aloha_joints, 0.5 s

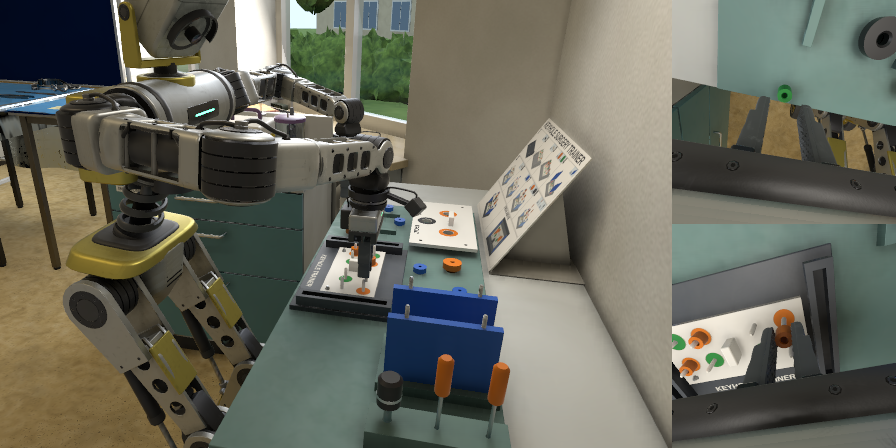R joints 92 25 -99 96 -89 81 -111, 440 -65 81, 0 0 -100, 4 -100 0, 17. L joints 112 91 -122 126 84 -82 38, 308 371 72, 0 0 -100, 4 -100 0, 30. Torso joints 373. Base. Camera 567 -849 496, -21 90 -39, 97 24 2
[1.953, 1.589, -2.125, 2.199, 1.465, -1.437, 0.659, 0.28, 1.602, 0.433, -1.729, 1.674, -1.557, 1.420, -1.939, 0.15, 0.373, 0.000, 0.000, 0.000]

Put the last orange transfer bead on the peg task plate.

[1.953, 1.588, -2.125, 2.199, 1.464, -1.437, 0.661, 0.28, 1.557, 0.425, -1.755, 1.660, -1.600, 1.379, -1.940, 0.00, 0.373, 0.000, 0.000, 0.000]
